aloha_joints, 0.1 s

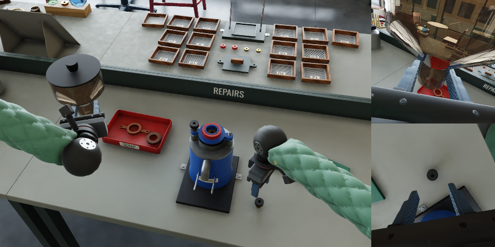R joints 111 57 -115 110 -82 79 -19, 730 -322 110, -1 0 -100, -93 36 1, 54. L joints 133 36 -121 137 -137 109 -59, 668 179 371, 86 48 -16, 49 -87 0, 47. Torso joints 504. Base. Camera 103 -318 1016, 65 24 -72, 31 -95 -4
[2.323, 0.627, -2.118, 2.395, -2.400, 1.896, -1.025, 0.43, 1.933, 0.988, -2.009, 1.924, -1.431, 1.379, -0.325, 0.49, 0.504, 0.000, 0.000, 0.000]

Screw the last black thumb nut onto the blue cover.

[2.324, 0.627, -2.119, 2.395, -2.401, 1.897, -1.025, 0.34, 1.899, 1.004, -2.018, 1.928, -1.463, 1.353, -0.479, 0.49, 0.504, 0.000, 0.000, 0.001]
